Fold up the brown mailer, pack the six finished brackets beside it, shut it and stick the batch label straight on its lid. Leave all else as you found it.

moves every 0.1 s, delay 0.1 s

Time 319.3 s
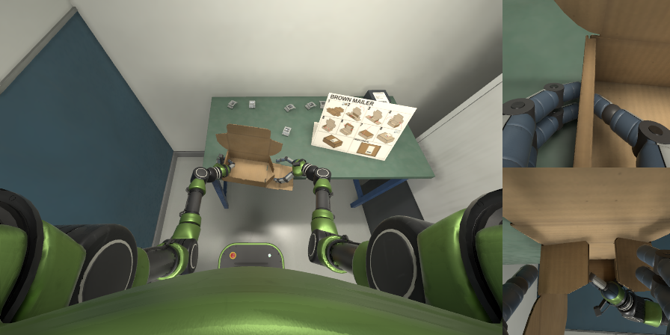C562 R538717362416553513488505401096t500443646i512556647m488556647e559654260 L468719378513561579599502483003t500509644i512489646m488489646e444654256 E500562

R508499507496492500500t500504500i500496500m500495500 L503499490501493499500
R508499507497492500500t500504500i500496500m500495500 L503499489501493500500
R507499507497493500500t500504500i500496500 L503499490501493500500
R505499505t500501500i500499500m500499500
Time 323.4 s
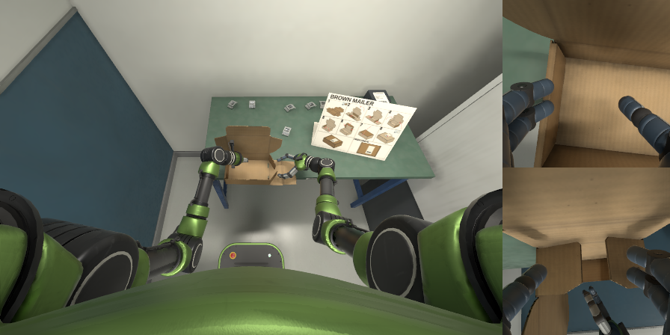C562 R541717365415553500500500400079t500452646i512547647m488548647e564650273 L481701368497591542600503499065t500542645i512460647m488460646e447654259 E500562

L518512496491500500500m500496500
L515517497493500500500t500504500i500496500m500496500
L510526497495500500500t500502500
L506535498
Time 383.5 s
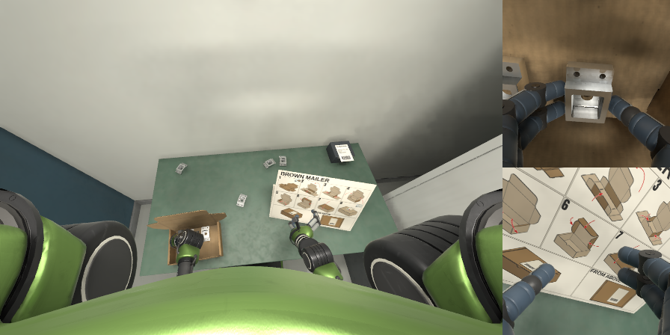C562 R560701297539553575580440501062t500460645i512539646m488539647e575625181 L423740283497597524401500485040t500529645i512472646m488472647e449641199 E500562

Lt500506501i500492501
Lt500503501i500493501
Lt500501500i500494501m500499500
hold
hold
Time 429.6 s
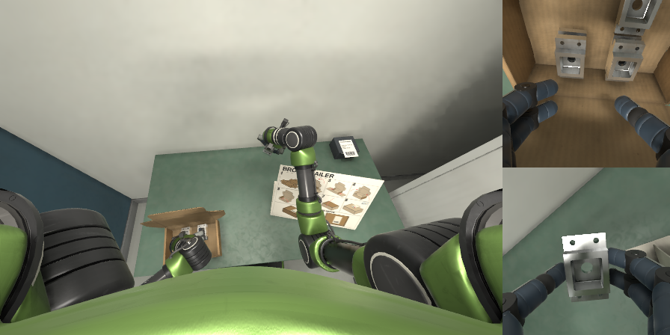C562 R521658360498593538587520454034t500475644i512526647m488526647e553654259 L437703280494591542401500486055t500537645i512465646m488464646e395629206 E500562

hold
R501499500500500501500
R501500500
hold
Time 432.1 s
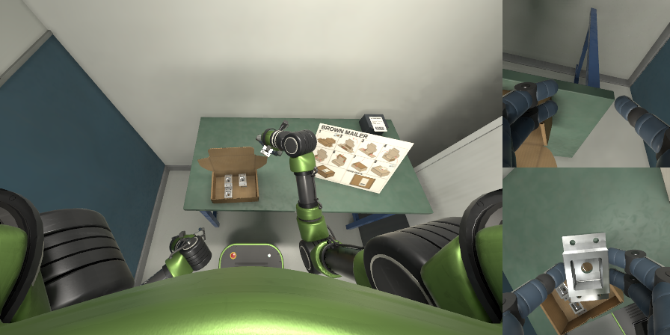C562 R520657359497592539586522454034t500475644i512526647m488526647e554654258 L438703281494591542401500486055t500537645i512465646m488464646e396629207 E500562

B453525512
B459523510
B466519508
B474514506
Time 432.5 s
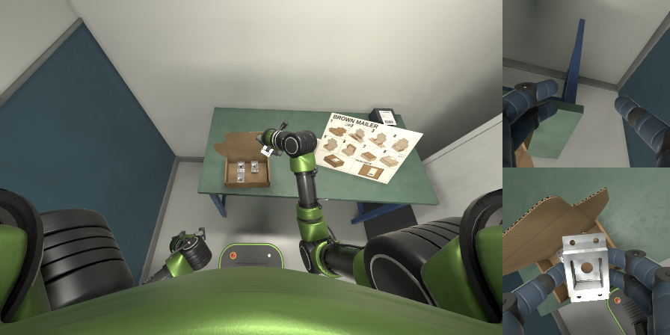C562 R520657359497592539586522454034t500475644i512526647m488526647e555654260 L438703281494591542401500486055t500537645i512465646m488464646e396629210 E500562

B483510505
B491505503
hold
hold
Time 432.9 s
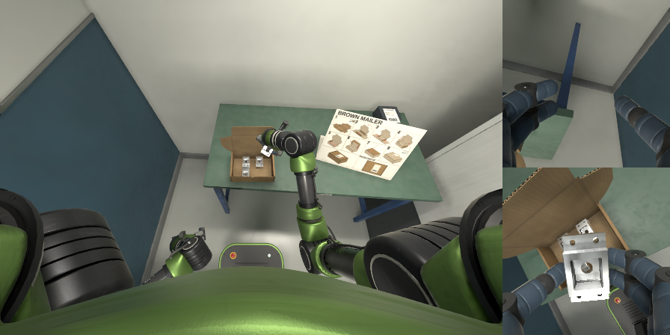C562 R521657360498592539586522454034t500475644i512526647m488526647e554654259 L438703281494591542401500486055t500537645i512465646m488464646e396629208 E500562

hold
hold
hold
R499497497
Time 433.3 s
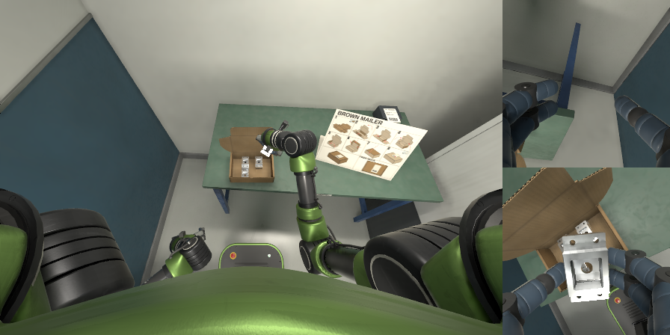C562 R520657359497592539586522454034t500475644i512526647m488526647e553654257 L437703280494591542401500486055t500537645i512465646m488464646e395629206 E500562

R500492498
R501485499
R502474500
R501470500499499500500
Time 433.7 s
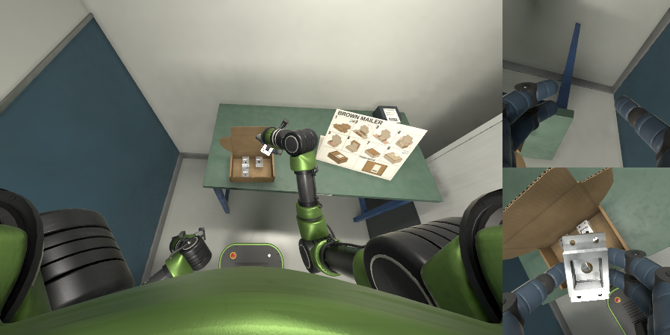C562 R520654359497592539586522454034t500475644i512526647m488526647e553654259 L437703281494591542401500486055t500537645i512465646m488464646e395629206 E500562

R498491502496495498500
R494522503493490495500
R492547504491486493500
R492556504492485493500
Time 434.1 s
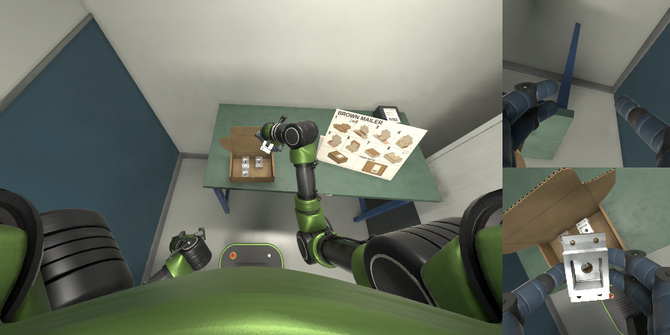C562 R519654360498594534590517459034t500475644i512526647m488526647e551653264 L437703280494591542401500486055t500537645i512465646m488464646e395629206 E500562

R493558503492485493500
R494558502493485493500
R495557502493485494500
R495557502494485495500
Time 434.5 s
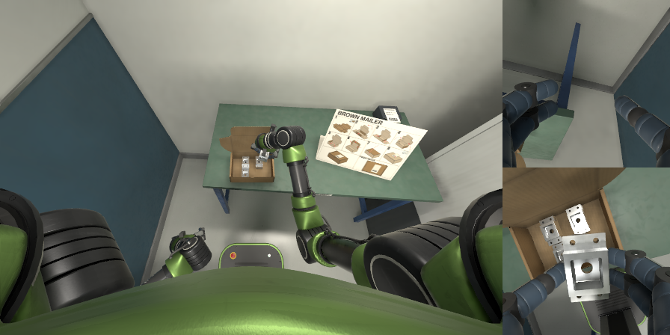C562 R516674361501597525597505475034t500475644i512526647m488526647e551653265 L437703280494591542401500486055t500537645i512465646m488464646e395629206 E500562

R495557504494486496500
R494557505494486498500
R494557505494488499500
R495554505495490500500
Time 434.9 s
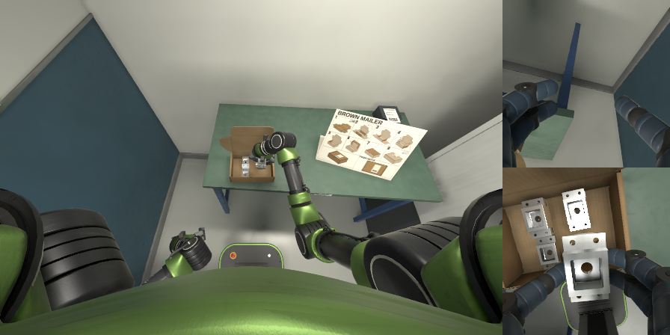C562 R514697363502599516600500493034t500475644i512526647m488526647e550652269 L437703280494591542401500486055t500537645i512465646m488464646e395629206 E500562

R497537503
R499519501t500528489i500473489m500472488
hold
hold
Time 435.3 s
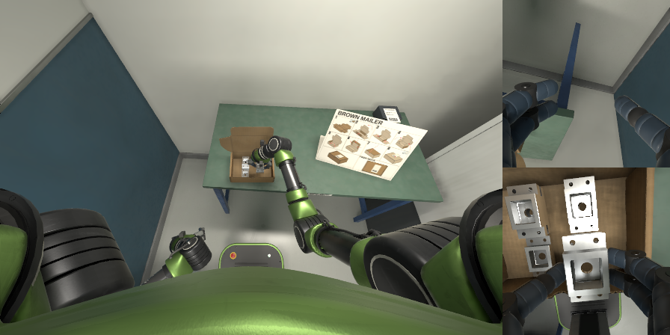C562 R513706364501599514600499498034t500475645i512525646m488525647e550651272 L437703280494591542401500486055t500537645i512465646m488464646e395629206 E500562

hold
hold
hold
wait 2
R500498499
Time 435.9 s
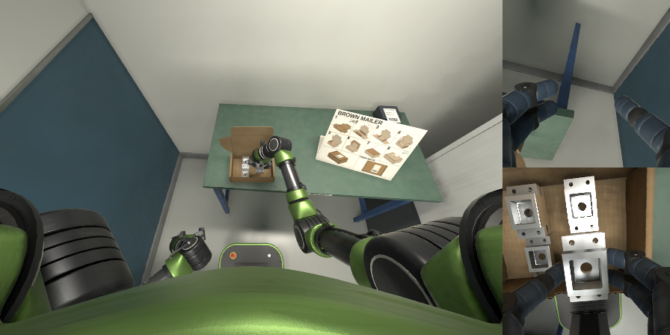C562 R513706364501599514600500498034t500474645i512525646m488525646e550651272 L437703280494591542401500486055t500537645i512465646m488464646e395629206 E500562

hold
hold
R501499499
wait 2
R501511497
R500523494
R500530493
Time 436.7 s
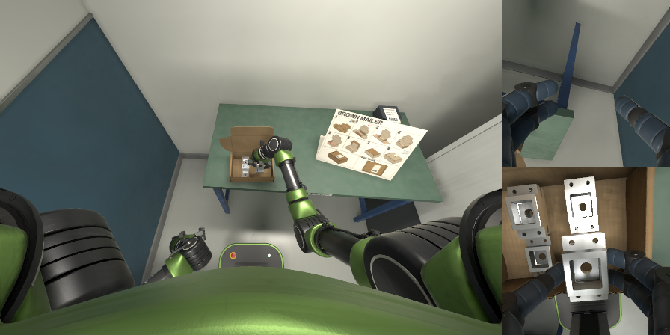C562 R513707364501599514600500498034t500474645i512525646m488525646e550651272 L437703280494591542401500486055t500537645i512465646m488464646e395629206 E500562

R500528495
R501524497
R501522498
R501521499
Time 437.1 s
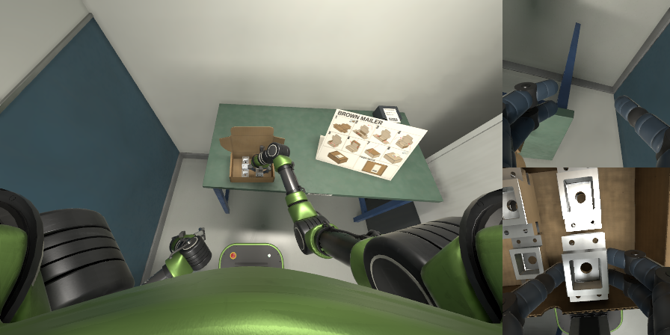C562 R513717362501599514600499498034t500474645i512525646m488525646e550651271 L437703280494591542401500486055t500537645i512465646m488464646e395629206 E500562

R501521499
R501518500
R501515500
R500511500
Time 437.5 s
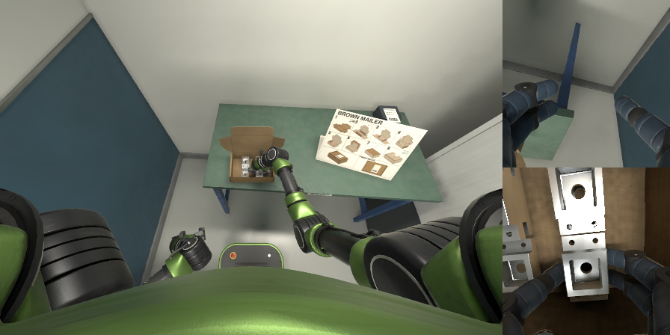C562 R513724362501599514600499498034t500474645i512525646m488525646e549651272 L437703280494591542401500486055t500537645i512465646m488464646e395629206 E500562

R500509499t500522492i500480493m500479492
Rt500508498i500493498m500493498
Rt500499500i500501500m500501500
Rt500498500i500502500m500502500
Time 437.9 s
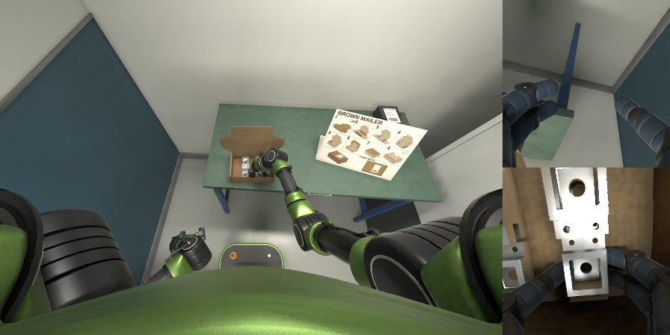C562 R513728363501599514600499498035t500474645i512525646m488525646e549651273 L437703280494591542401500486055t500537645i512465646m488464646e395629206 E500562

Rt500497500i500503500m500503500
Rt500497500i500504500m500504500
Rt500494500i500506500m500506500
Rt500495500
hold
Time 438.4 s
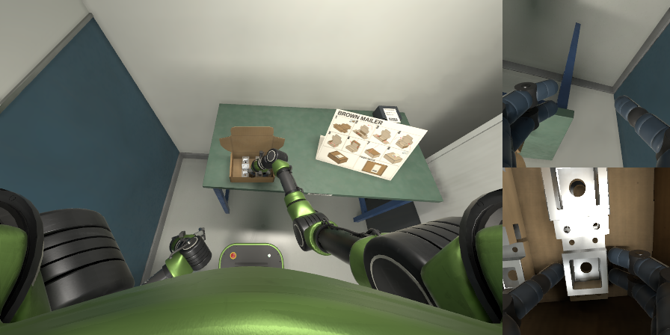C562 R513728363501599514600500498044t500469645i512530646m488530647e549651273 L437703280494591542401500486055t500537645i512465646m488464646e395629206 E500562

hold
hold
hold
R501490499 L514507511499494495500
R501480499i500501500m500501500 L526513523498489490500
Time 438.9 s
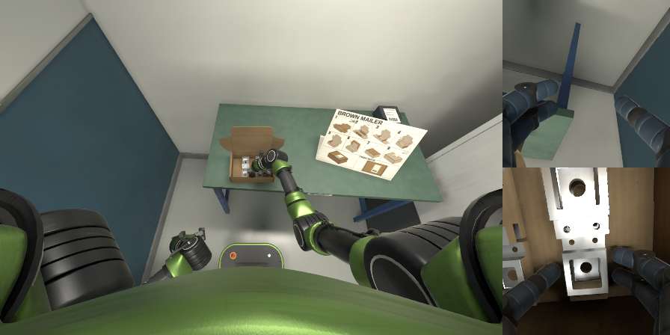C562 R513728363501599514600500498051t500466645i512533646m488533647e549651273 L438703280494591542401500486055t500537645i512465646m488464646e395629206 E500562

R501468500 L533515538498484486500
R502461499t500498500i500502500m500502500 L530512546498483486500
R501453500 L523507551497483486500
R503450502501499501500t500498500i500502500m500502500 L516504551496483485500
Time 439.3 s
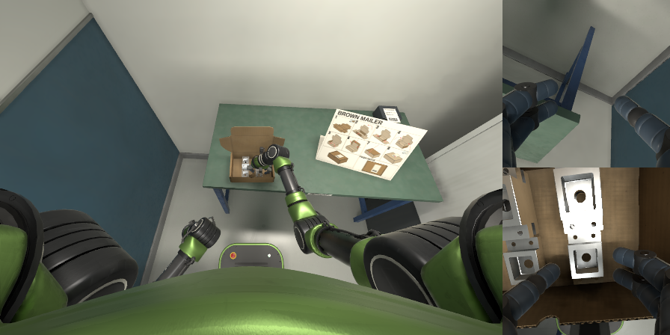C562 R513717363501599514600500498053t500465645i512534646m488534647e549651272 L448708293501592539406514468055t500537645i512465646m488464646e414639205 E500562

R513458507503494503500 L509501547496483484500
R525470512507488506500 L506501541497484484500
R534481514509484507500 L505500535498484484500
R537486513510482507500 L506500530498484484500
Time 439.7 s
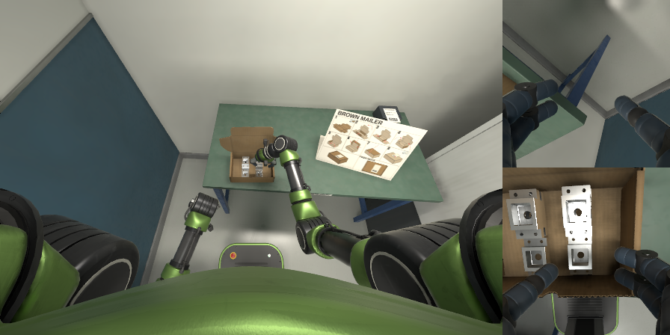C562 R518704365495598519600504506055t500464645i512535646m488535647e551651271 L452709309511593535418529450055t500537645i512465646m488464646e434648214 E500562

R537487511511482506500 L506500526498484484500
R536487510512483506500 L507501525498484484500
R536486509513484506500 L507501524499484484500
R536484509514485506500 L507500524499484484500
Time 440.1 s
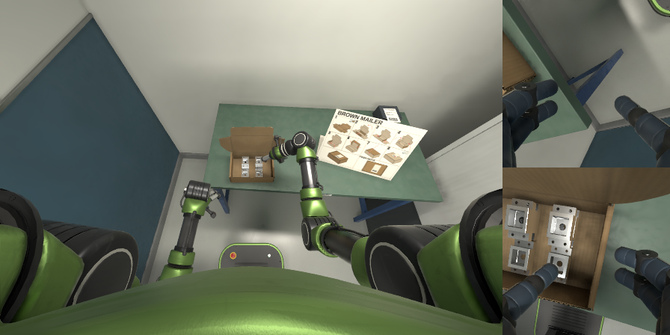C562 R530699370482594530596509528055t500464645i512536646m488535647e555651272 L454710318522591536436541435055t500537645i512465646m488464646e441651223 E500562

R535482509515486507500 L507499523499484483500
R534481510516487508500 L507498523498484483500
R532482509516489509500 L507498522498484483500
R528483509517490509500 L507497522498485484500
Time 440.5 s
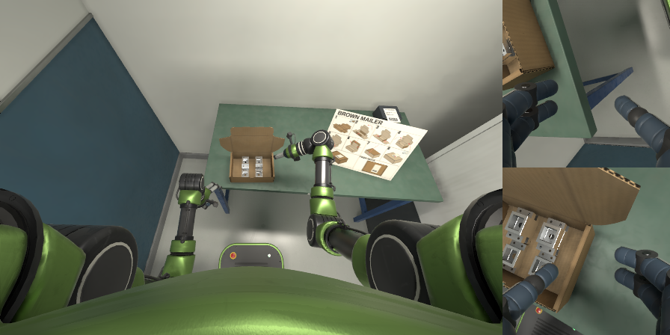C562 R542693373469585542589510545055t500464645i512536646m488535647e559651273 L457710327532586539459550424055t500537645i512465646m488464646e444653231 E500562

R524485508517490508500 L506496523498485484500
R519487507518490508500 L505495523497484484500
R514491505518490507500 L504494523497484484500
R509494503518490507500 L504494523497484484500
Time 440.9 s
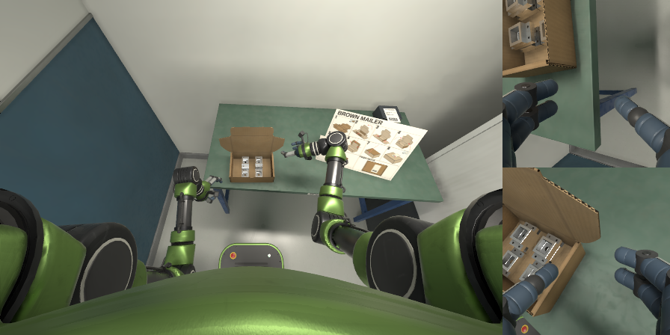C562 R549688377455571554581508557055t500464645i512536646m488535647e563650274 L459708335540581543484553417055t500537645i512465646m488464646e445654238 E500562

R505497502518489507500 L503493523496485483500
R502498500517489507500 L503492525496485483500
R500499499511492505500 L501491525495485483500
R500499499506496502500 L501490526495485484500
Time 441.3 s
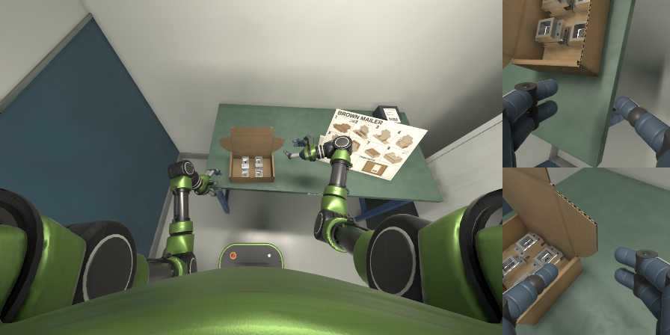C562 R551687377442554561572501569055t500464645i512536646m488535647e566649275 L461706345548574548513548413055t500537645i512465646m488464646e445655247 E500562

L499488526495485484500
L498488526495485483500
L497486527494486483500
L496485528494486483500
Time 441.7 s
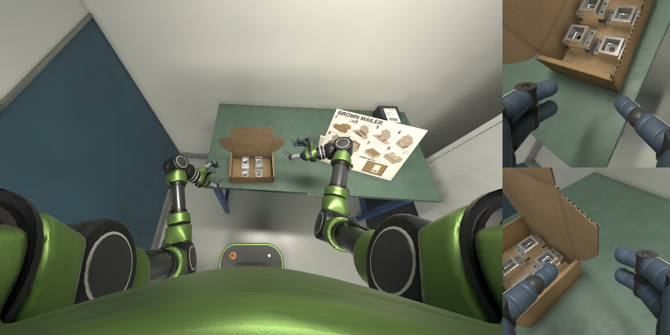C562 R551687377441553561572500570055t500464645i512536646m488535647e566649275 L461702353552568552534539414055t500537645i512465646m488464646e443655253 E500562

L495484529493486483500
L493483531493486482500
L491480533493487482500
L490478535493488482500
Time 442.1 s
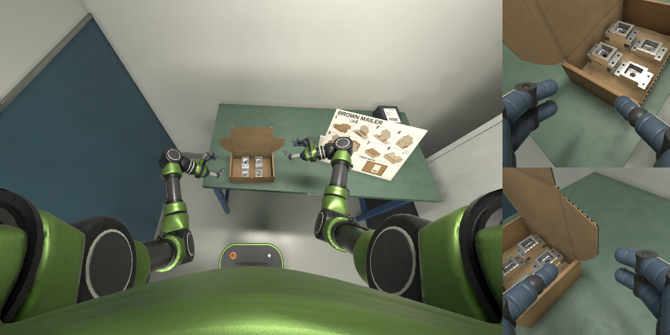C562 R551687377441553561572500570055t500464645i512536646m488535647e566649275 L459696365557561555556520420055t500537645i512465646m488464646e440653265 E500562

L488476537494488482500
L487475537494489483500
L490481527496492488500
L494489514
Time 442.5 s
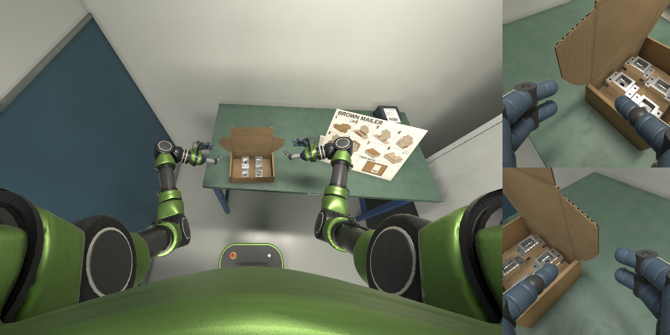C562 R551687377441553561572500570055t500464645i512536646m488535647e566649275 L455688377561554558568502427055t500537645i512465646m488464646e436650275 E500562

hold
R500499498
hold
hold
